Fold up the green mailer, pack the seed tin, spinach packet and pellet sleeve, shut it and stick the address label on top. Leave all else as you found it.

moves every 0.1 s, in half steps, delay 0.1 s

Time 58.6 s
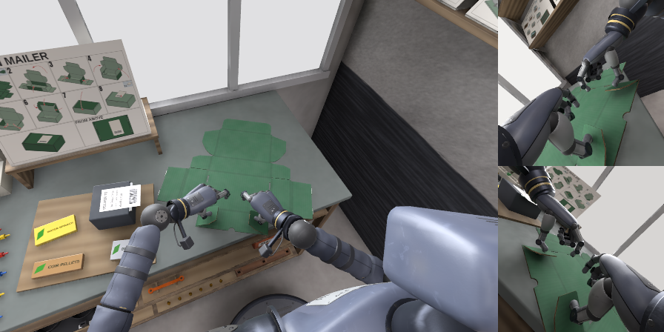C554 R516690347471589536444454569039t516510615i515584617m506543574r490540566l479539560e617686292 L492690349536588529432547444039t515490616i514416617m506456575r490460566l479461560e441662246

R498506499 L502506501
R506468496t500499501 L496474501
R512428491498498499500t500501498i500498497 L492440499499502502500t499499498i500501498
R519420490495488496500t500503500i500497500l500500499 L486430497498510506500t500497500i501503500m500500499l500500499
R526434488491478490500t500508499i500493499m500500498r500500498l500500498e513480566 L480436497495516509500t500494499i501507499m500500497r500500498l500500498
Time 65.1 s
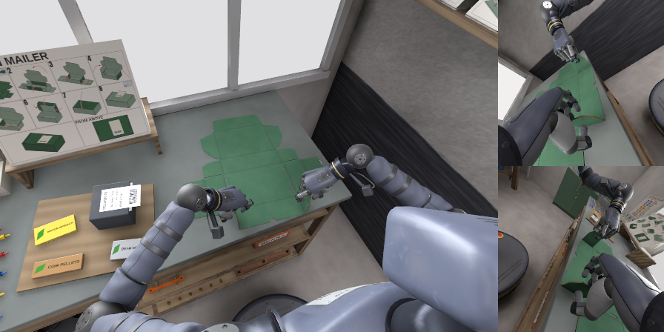C554 R564688356489599497404488473017t517525607i517569608m507543573r490541563l478539557e654656322 L506688341508600505413509451016t517475606i517431608m506457573r490460563l478460557e439657263

R500496500t500498500i500502500r500500502 L500498500t499502500i499498499r500500502
R500462513499506502500t499494500i499506499m500500501r500500502l501500502 L495464509501496498500t499506500i499494499r500500502
R500420530502514507500t500498500i500502499 L486422521504490495500t500502500i500498499r500500502l500500501
R500426559503532516500t499493501i499507500 L471428547510478489500t499507501i499493500
R500462589502548524500t500497500i500502500 L452460576519464481500t500503500i500498500l500501501
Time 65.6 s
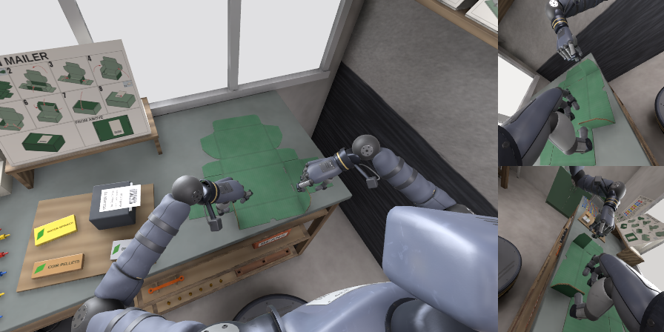C554 R564676361484599499403485481022t516521606i517573607m507543574r490541566l479539560e655654324 L503677345511599508417513446022t517479606i517427607m506457574r490460566l479460558e438654265

R501484606503556529500t499492504i499507504 L442480592523456476500t498509505i498492505
R497488609503558529500t500498500i500502500 L441486596523454476500t500503501i500498500
R497492609505558529500t499493507i499507507 L443494596523458478500t499507507i499493507
R497498611505556527500t499496504i499504504e467534492 L443504596521462482500t500504504i500496504
R495522611503542520500t499495506i499505506 L448526592515472488500t499504505i499495506
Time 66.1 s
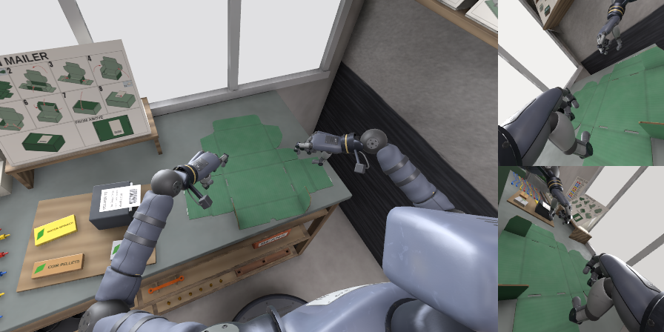C554 R562671394461590517416457534037t515512613i515583614m507543574r490541566l479539560e651659322 L486672374523590536452543424037t516489613i515417614m506457574r490460566l478461559e442659265

R494552606502522511500 L452552587508486494500
R493572604503510503500i500501502 L455570586t500501502i500499502
R491576599 L459574581
R493552563 L475550553
R496522522 L491520518
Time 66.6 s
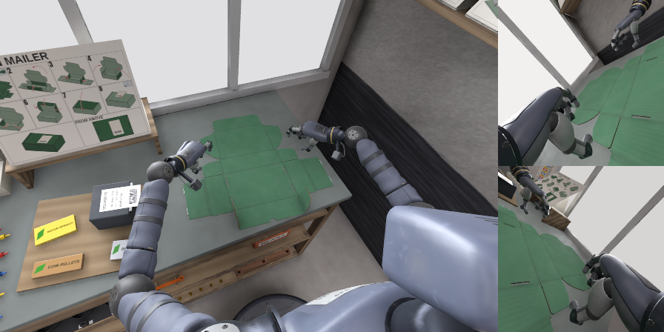C554 R560687420458588522423453543039t515510615i515585617m507543574r490541566l479539560e634661330 L475687395523588540457547422039t515490616i515415617m506457574r490460566l478461559e451661279

hold
hold
R498516499 L500518500500498500500
R497534501 L497534501
R498538499 L498538499
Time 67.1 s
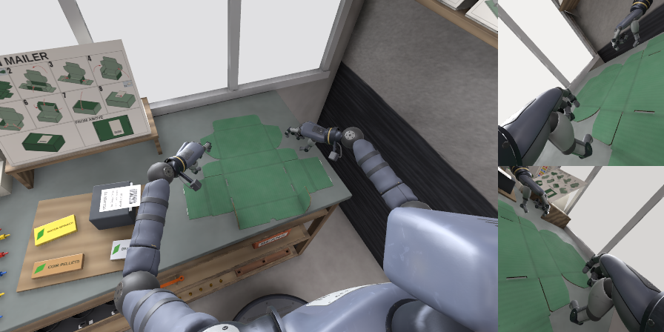C554 R560691420459588523423453542040t515510615i515585617m507543574r490541566l479539560e632662330 L475691395522588541458547422040t515491616i515415617m506457574r490460566l478461559e452662279

R498532499 L500532500
R491520497 L508520501
R485506495 L516506503
R485502495 L516504503t500501500
R490500499t501499501 L511502504
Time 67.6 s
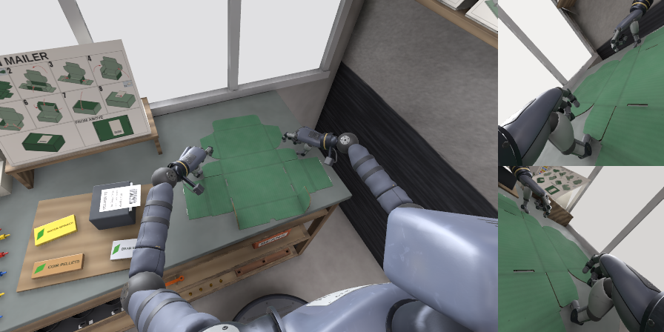C554 R558695419459588523423453542040t513509615i515585617m507543574r490541566l479539560e630664329 L476695395522588541458547422040t513491615i515415617m506457574r490460566l478461559e454664279

R490492499 L509492503
R491482497t503500500 L508482503t503500500
R491472497t505502500 L509472503t505499500
R489466496 L514466503
R483466494t506503499 L520464503t506498500
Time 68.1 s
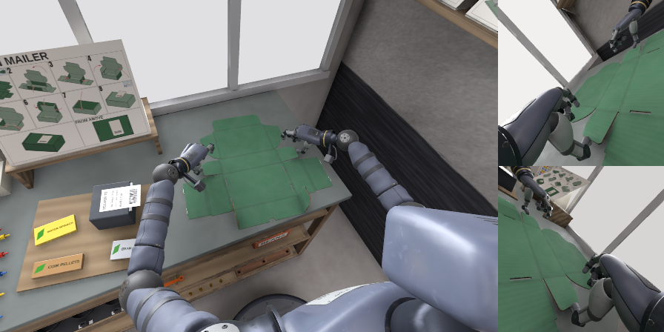C554 R557690419460588523422453542042t512507616i515585617m507543574r490541566l479539560e631663330 L478690396522589541458546422042t511493616i515415617m506457574r490460566l478461559e453662280

R475466493t507503499 L525466507t507497500
R469468491t508503499 L531468509t508497499
R464472489t508503499 L537472509t509496499
R457480489t508503499 L544478513
R455486488t508501500 L544486513t508499500
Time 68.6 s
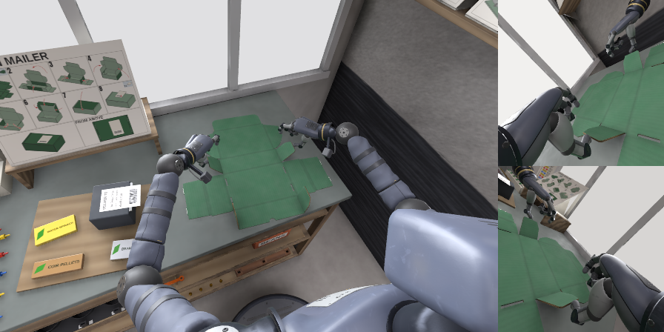C554 R550680417460588523422453542037t515512614i515585617m507543574r490541566l479539560e630661332 L484680398522588541458547422037t515488615i515415617m506457574r490460566l478461559e453660283

R469496491 L529498508
Rt505497502 Lt505503501
Rt503495502 L506508500
Rt502493502 Lt502506502
Rt501492502 Lt501507502
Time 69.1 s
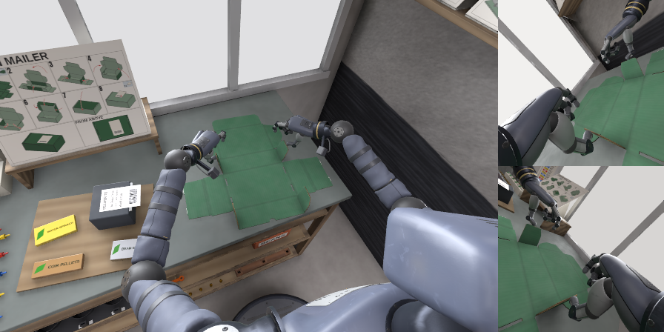C554 R546678416459588523423453542035t518514615i515585617m507543574r490541566l479539560e629661333 L488678399522588541458547422035t518486614i515415617m506457574r490460566l478461559e454660285

Rt501491501 Lt500508502
Rt500491501 Lt500509502
R498512499t501491501 Lt500509501
Rt501491501 Lt501509501
Rt502492501
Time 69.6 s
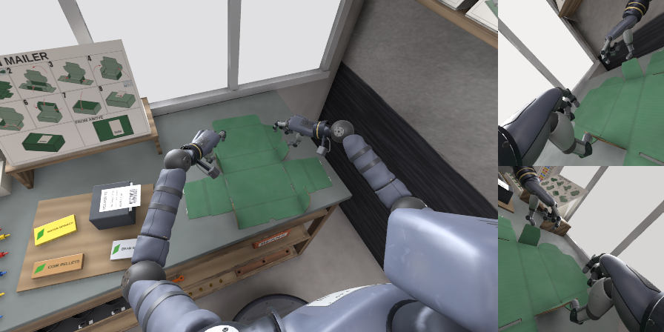C554 R546678416459588523423453542039t515510615i515585617m507543574r490541566l479539560e629661333 L488678399522588541458547422038t515490615i515415617m506457574r490460566l478461559e454660285

Rt503493501 Lt503507501
hold
Rt505496501
hold
R495514496497500501500t505497500 L506514500t505504501
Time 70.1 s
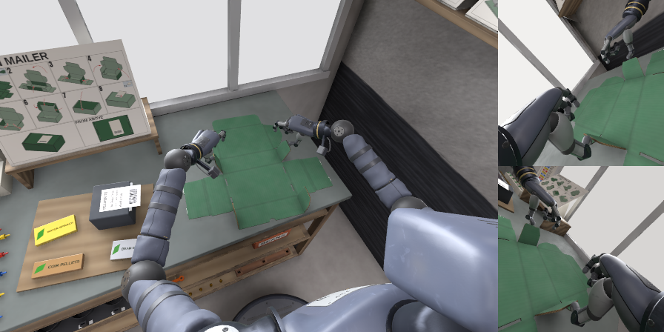C554 R547678416459588523422453542041t513508615i515585617m507543574r490541566l479539560e629660333 L488678399522588541458547422041t513492615i515415617m506457574r490460566l478461559e454660285

R479510493t506497500 L521510505
R462506489t506497500 L539508510t506503500
R456512487t506497501 L547514512
R458522487t505497501 L543524511t505504500
R462528489 L541530510
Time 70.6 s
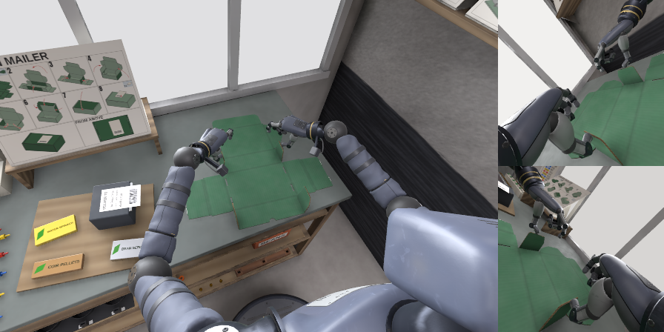C554 R538678414459588523423453542036t518513614i515585617m507543574r490541566l479539560e624661333 L496678402522588541458547422036t518487614i515415617m506457574r490460566l478461559e458661288

R462534487t501493500 L537534509t501507501
R467526491t499498499 L533526509t500502500
R475526491t498499499 L526528505t499500500
R483528494t497501500 L518528504t498499500
R486528497t497501500 L513528505t498498499
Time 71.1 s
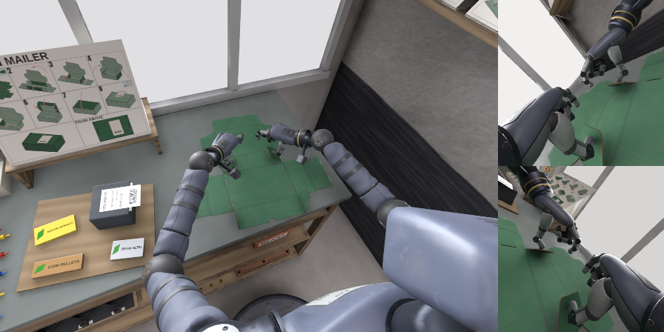C554 R531685411459588522423453543042t518507614i515585617m507543574r490541566l479539560e620664332 L504686403522588541458547422043t518494615i515415617m506457574r490460566l478461559e463664289

R488530498 L511528504t497498499
R489532496t498501500 L509530503
R492520497 L508520501t498499500
R498502499t499500501i500500501 L503504499
R505462498501498498500 L493462495
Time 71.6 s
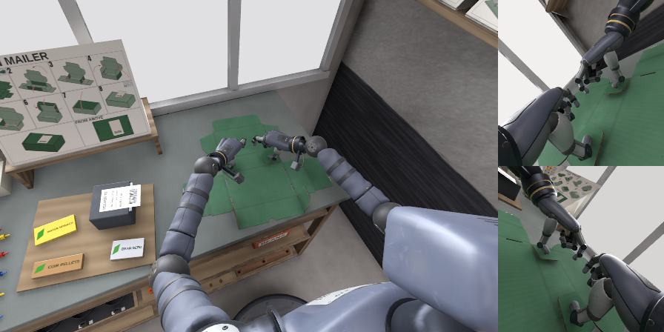C554 R528692411459588522423453543041t514508614i515585617m507543574r490541566l479539560e617666330 L506692404522588541458547422040t514491614i515415617m506457574r490460566l478461559e466665290

R512424491499496496500t500499502i500502504 L484420490
R516420474495488490500t501496506i500504506 L472408477t500500501
R518440455491478482500t501498505i500502503 L458418462t501500501
R516458448491474478500t501495507i500505505 L443446446
R514470448492474476500t500499504i500502503 L432474434
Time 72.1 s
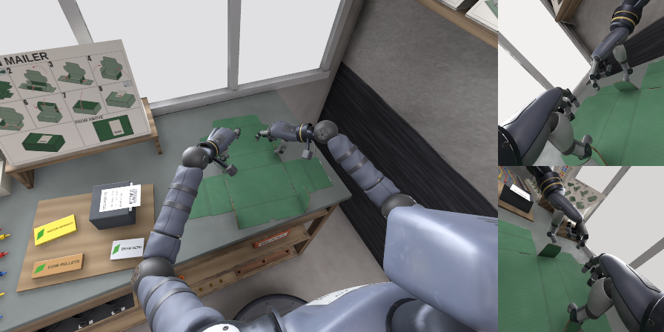C554 R533675402468594513412465533047t515504621i515589623m507543574r490541566l479539560e624659336 L497672396522588542458547422040t515491615i515415617m506457574r490460566l478461559e455661284

R509482446492474476500t500493503i501508502 L430494427
R503492444492474476500t501499501i501500500 L431506425
R493506442493474476500t502490500i500508500 L429512426
R483520441494474475500t500499500i500501500 L429514426
R474534440496474475500t499491499i500508499 L430528433
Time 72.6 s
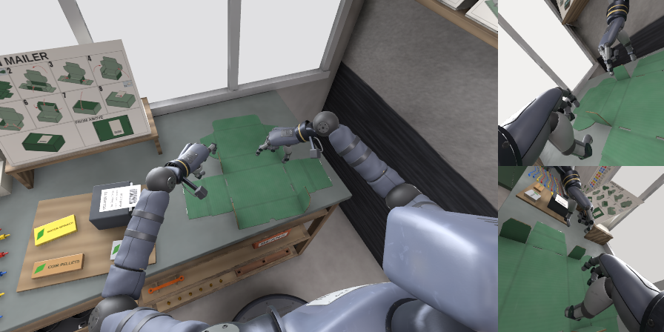C554 R533675386489599502401489511060t516496624i515598625m507543574r490541566l479539560e623654340 L477673375522588541458547422040t515491615i515415617m506457574r490460566l478461559e440659261

R473548444497476478500t499497500i500503500 L433546443
R482572462497484484500t500491499i500508499 L441566458
R492588480499492491500t500495499 L451578472
R498562493 L470554487
R500520500 L492520497
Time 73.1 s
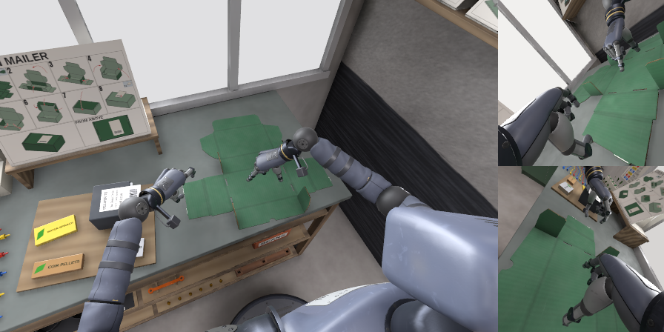C554 R529692377502600500400502498070t515488623i515604624m507543574r490541566l479539560e618657338 L463688365523588541458547422040t515491615i515415617m506457574r490460566l478461559e439659248

R500502500 L500502500
hold
hold
hold
hold
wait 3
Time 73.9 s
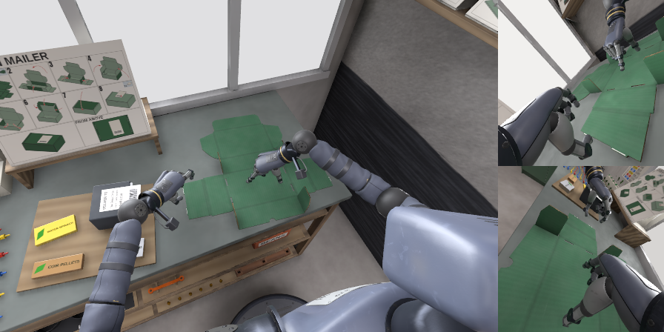C554 R529693377502600500400502498071t515488623i515604624m507543574r490541566l479539560e618658338 L463689365522588541458547422040t515491615i515415617m506457574r490460566l478461559e439659248

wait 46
R500518500 L500516500
R500538500 L500532500
R501540498 L500532500
R501532498 L502524501
R503530499i500503499 L509516503
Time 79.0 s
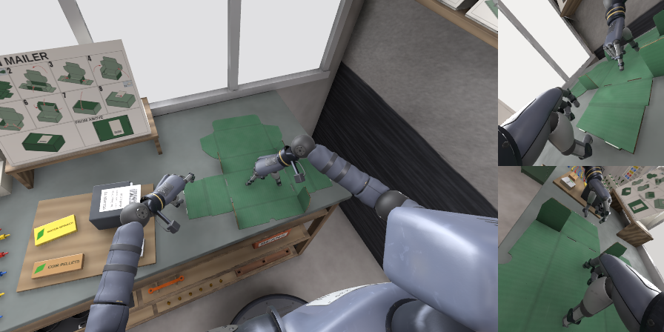C554 R529697377500600501400500498072t515487623i515604624m507543574r490541566l479539560e618659336 L463694364522588541458547422040t515491615i515415617m506457574r490460566l478461559e441662249

L514508507
L512504508
Rt501502501i501503499 L508502507
Ri501504499 L506494506
L506484506t502498500
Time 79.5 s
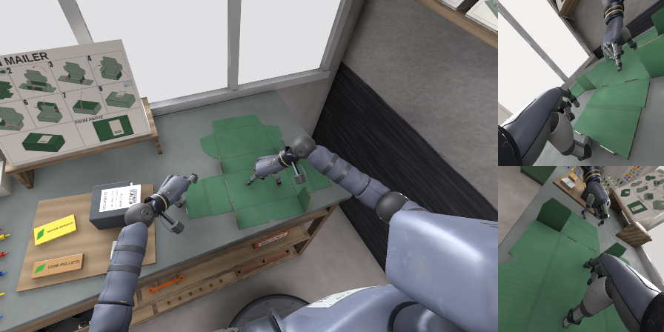C554 R529697377499600501400499498072t515486622i515604624m507543574r490541566l479539560e618660336 L465694365522588541458547422042t513493616i515415617m506457574r490460566l478461559e441662249

Rt501503501i501505498 L508474507t503497500
Rt501503501 L510474508
Ri501505498 L510484508t504496500
Rt501503501 Lt505495499
Ri502504499 Lt505494499
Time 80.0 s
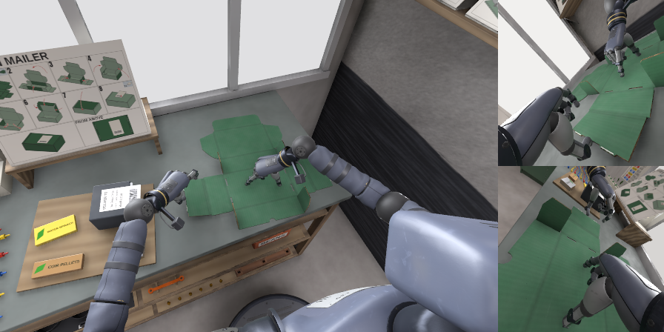C554 R529698377500600501400500498073t515486622i515606623m507543574r490541566l479539560e618660336 L466689365521589541458546422042t512493617i515415617m506457574r490460566l478461559e440660250

Rt502504501 Lt506494498
Lt506494498
Rt502505502
Rt501505502
L508504507
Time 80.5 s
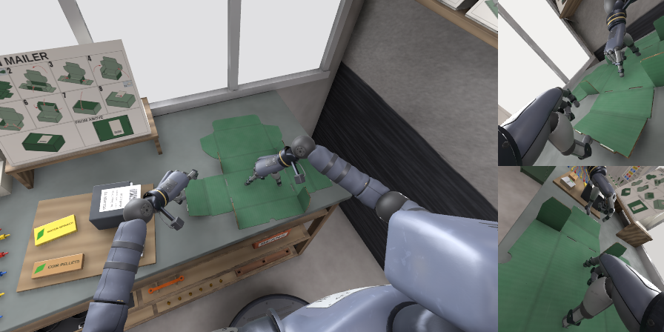C554 R529698377500600501400500498074t515486622i515607623m507543574r490541566l479539560e618660336 L466689365521589541457546422040t514491616i515415617m506457574r490460566l478461559e440660249

Rt501505501i501502499 Lt506495499
Rt501506501i501501499 Lt506495498
hold
Ri501499501
Ri501496502
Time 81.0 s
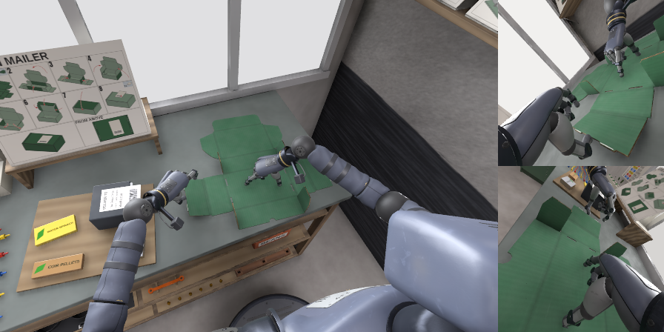C554 R529698377500600501400500498073t515487622i515608622m507543574r490541566l479539560e617659336 L466689365521589541457546422039t515491615i515415617m506457574r490460566l478461559e439660249

Ri501494502
Ri502493502
Rt501505501i501492503 Lt506496499
Ri501490503
Ri501489503 Lt506496500
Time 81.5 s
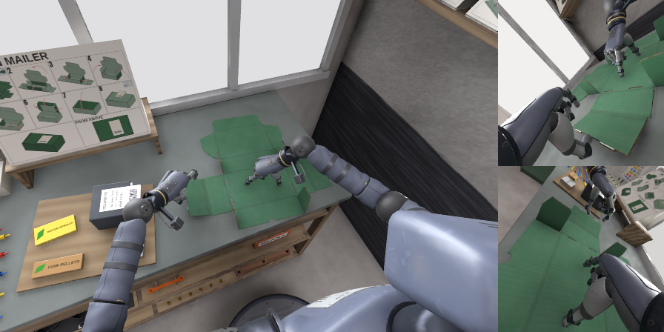C554 R529698377500600501400500498073t515487622i515606623m507543574r490541566l479539560e617659336 L466689365521589541457546422039t515490615i515415617m506457574r490460566l478461559e439660249

Rt501505501i501488503
Ri502487504
Ri502486504
Ri502485504
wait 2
Ri501486503
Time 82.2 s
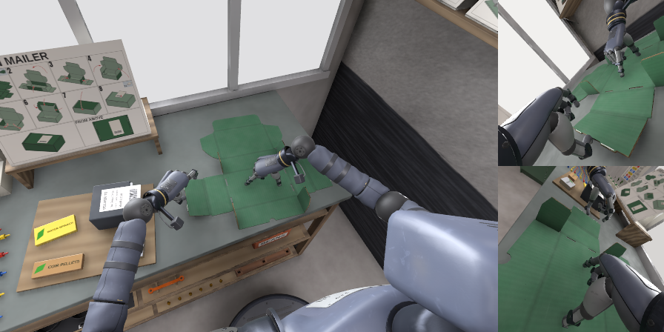C554 R528697377499600501400499498073t515486622i515605624m507543574r490541566l479539560e617660336 L466689365521589541457546422040t515491616i515415617m506457574r490460566l478461559e440660250

hold
Lt506494499
Rt500506501
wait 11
L518490509
L526478511
L527474514t502498499
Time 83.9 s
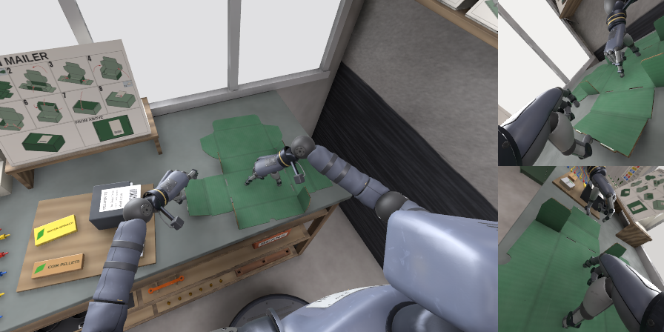C554 R528697377499600501400499498073t515486622i515604624m507543574r490541566l479539560e617660336 L468687365522589541457546422036t519487615i515415617m506457574r490460566l478461559e439660251

L525472513500500500500t496503501
L530474513t495504501
R507528498498498495500 L528478506502500501500t496504501
L502480477511504506500
R507528498498500495500 L475484445519508511500
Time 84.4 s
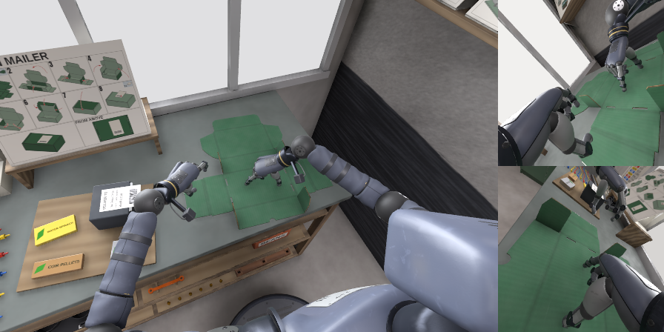C554 R528697377499600501400499498073t515487622i515605624m507543574r490541566l479539560e617659336 L475680368522588542457547423039t516490616i515415617m506457574r490460566l478461559e439659253

Rt499506501 L468504427523508512500
Ri502487503 L477528426524506515500
L491552435526504516500
L505566449527502514500
L522560480516500508500
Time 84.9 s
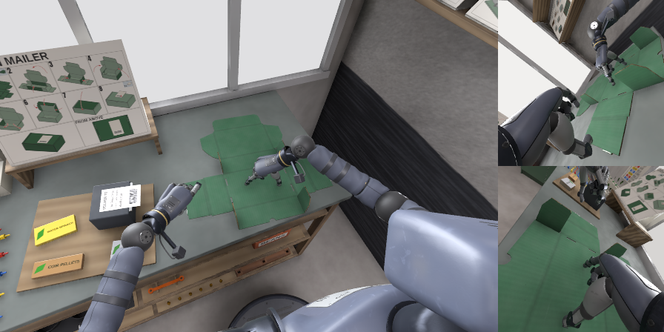C554 R528697377500600501400500498072t515487622i515605623m507543574r490541566l479539560e617659336 L470685348513578561445557439040t515491616i515415617m506457574r490460566l478461559e441659226

L536544511
Ri503486504 L540526525
L539512522
L533502520
L529494519500500500500
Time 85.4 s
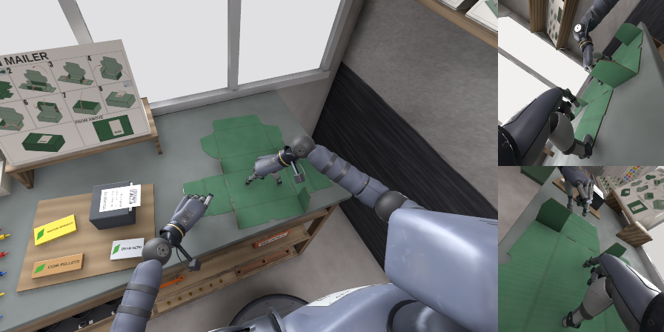C554 R528697377500600501400500498072t516487622i515605624m507543574r490541566l479539560e617659336 L480693351511575565444559441040t515491616i515415617m506457574r490460566l478461559e445665230

L521476512
L516458508
Rt499506501 L518448509
L526444511
Ri502487503 L531446513
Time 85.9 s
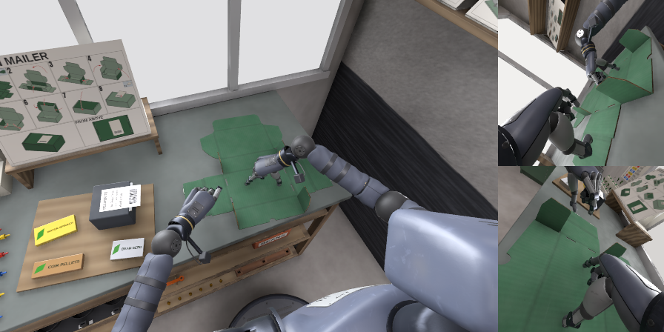C554 R528697377499600501400499498072t515487622i516605624m507543574r490541566l479539560e617659336 L486682353510575565444559441040t515491616i515415617m506457574r490460566l478461559e447667233

L539450516
L544452520
Rt499505501 L547456523
Rt498505501 L555460524
L562464524
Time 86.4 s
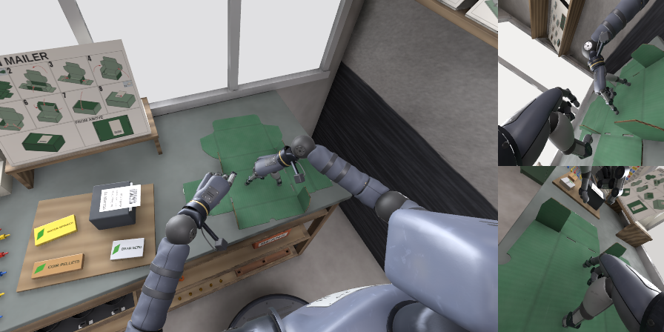C554 R528697377500600501400500498072t515487622i516605624m507543574r490541566l479539560e617659336 L498668358510575565444559441040t515491616i515415617m506457574r490460566l478461559e457675245

Rt498506501 L565476525e560532551
L561486526497502501500
L537472528481516500500
R507520498t498510503i501483504 L506458530464530500500t500502503i500497506
R510476501499500497500t499507502i502486504 L493472532459530507500t502505507i500496507
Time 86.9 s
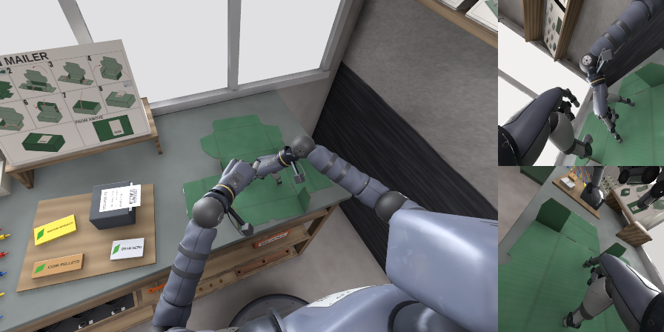C554 R529697377500600501400500498072t515487622i515605624m507543574r490541566l479539560e617659336 L512660364515581557439553441040t515491616i515415617m506457574r490460566l478461559e460674266

R522426504500502500500t499510503i502482504e528472518 L498498531460524511500t501503505i500497504
R555406513502508513500t500502501i500496501 L507510528462522512500t498507505i500494503
R592422522502516524500t501504501i498502499 L512514527464520513500t499503503i500497503
R611446527502518530500t501508501i498502499m500500499l500500499 L518526528465520515500t499510502i500490502
R618458531501520532500t501502500i499506498m499500500l500500499 L526540528468518518500t501501501i500500501
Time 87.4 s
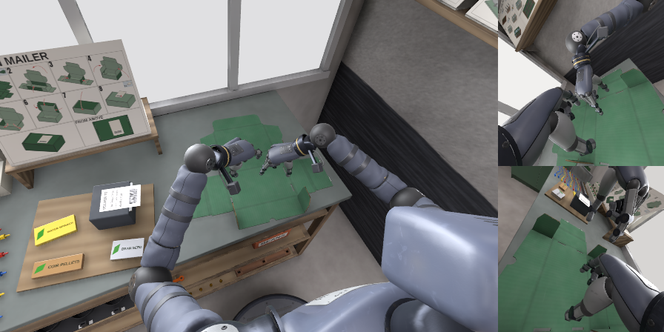C554 R543679381488599502401488507056t514497625i516591627m507543574r490541566l479539560e637656334 L513662371514597519422523442052t515499624i515407625m506457574r490460566l478461559e459660290

R621470534503524533500t501502499i500502498l499500500 L536556523474512519500t500509500i500493500
R623484537505528534500t501503499i500497498l500500501 L541566515483508517500
R618510544507532528500t501508494i500492493 L536574506491504514500t500510498i500491498
R607536551507536524500t500504497i500494494m501500500l501500500 L527580503494502511500
R586566551505534517500t500504493i500496493 L514586503
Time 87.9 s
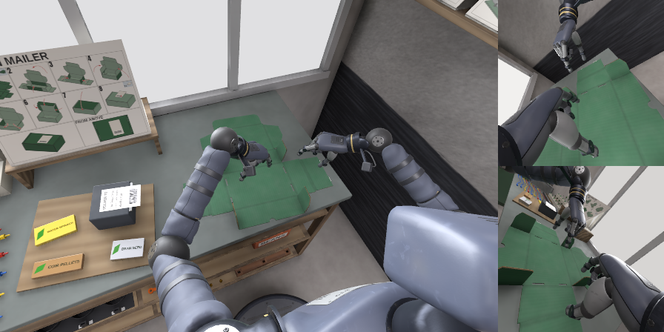C554 R574676392461591514414459530044t516506622i515586622m506543574r490541566l479539560e659658315 L522679375500600499415500448068t515510624i515397624m506457574r490460566l478461559e468658299

R562582547504528508500t500504498i500497499 L503580503
R532558528501516503500t500510499i501490498m500500498r500500498l500500498 L500548500
R510522508t500501498i500501500m499500500r500499500l499500500 L499514497
Rt498499497i499503498l500500501
Rt499496497i499505499m500500501l500500501 L500500500
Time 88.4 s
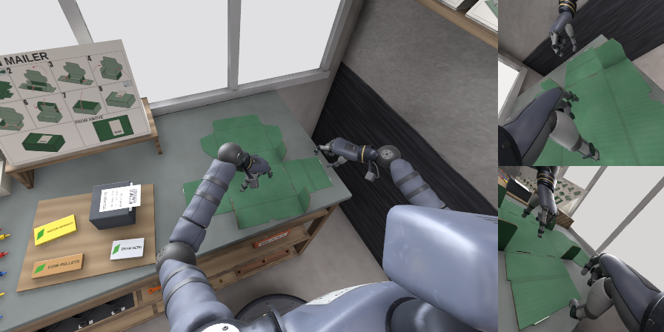C554 R585689400459588522423453543035t516512618i516581618m506543573r490540565l478539559e658662310 L523693375499600498415498448072t515512623i515395624m506457574r490460566l478461559e469662296

R500500500
hold
hold
hold
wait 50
L538500501
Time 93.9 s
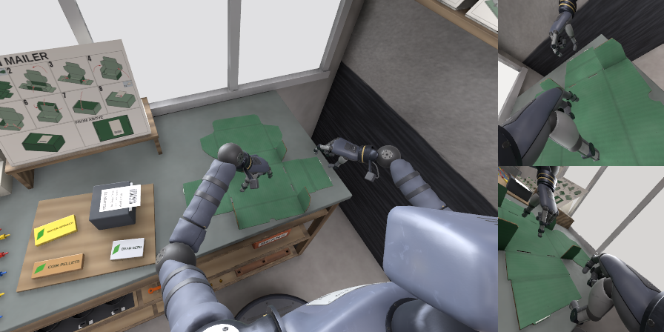C554 R585689400459588522423453543040t515509616i515584617m506543574r490540566l479539560e658662310 L523693375499600499415498448072t515512623i515395624m506457574r490460566l478461559e470662296

L576500501
L590498504
L588500503
L586500503
R498502499 L580502503
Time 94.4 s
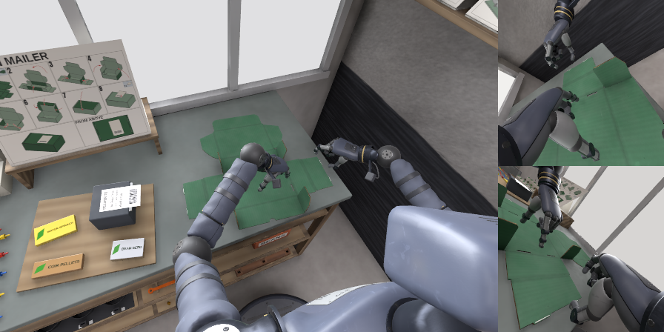C554 R586689400459588522423453543040t515509616i515584617m506543574r490540566l479539560e658662311 L544693376499600498415498448072t515512623i515395624m506457574r490460566l478461559e483662302

R500516500 L551514501
R500530500 L517528500
R498530499 L498536499
R498526499 L496534499
R492514497 L497526497
